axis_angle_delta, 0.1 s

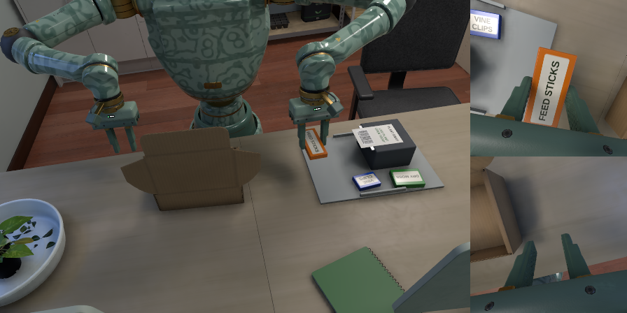R 481 -213 887, 17 1 -99, 8 -100 0, 34. L 497 282 885, 17 2 -98, 18 -98 1, 44. Base. Camera 1153 146 1510, -70 -7 -71, -1 100 -8

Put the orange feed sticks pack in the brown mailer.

right position: 0.0 0.0 0.0
left position: -1.0 -5.1 -0.1; rotation: 0.00 0.02 -1.00 2.0; gripper: 4.1
base: 0.0 0.0 0.0
